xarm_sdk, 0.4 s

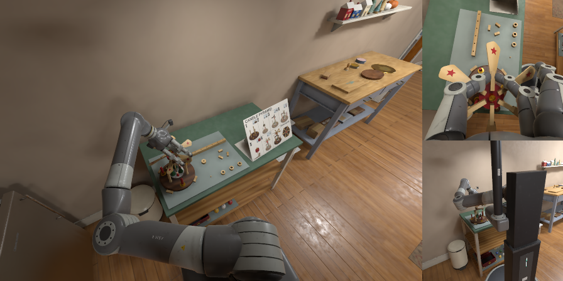R 632 92 259, 6 -54 -84, -97 -23 8, 4, tips 0 -14 175, 30 95 176, 0 13 178, -30 99 175. Base. Camera 15 129 952, 64 -24 -73, -35 -94 0
arm.set_servo_cartesian([631.6, 91.8, 258.8, 174.5, -32.3, -73.8])
arm.set_gripper_position(21)
arm.move_thumb(0.0, -14.5, 175.3)
arm.move_index(30.3, 95.4, 175.8)
arm.move_middle(0.0, 12.5, 177.5)
arm.move_ring(-30.3, 99.2, 175.0)
base.move(0.0, 0.0, 0.0)

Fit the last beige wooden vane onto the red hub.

arm.set_servo_cartesian([633.3, 88.5, 251.2, 174.3, -30.0, -74.2])
arm.set_gripper_position(0)
arm.move_thumb(0.0, -6.2, 171.7)
arm.move_index(30.3, 95.1, 175.9)
arm.move_middle(0.0, -1.5, 171.5)
base.move(0.1, 0.0, 0.0)
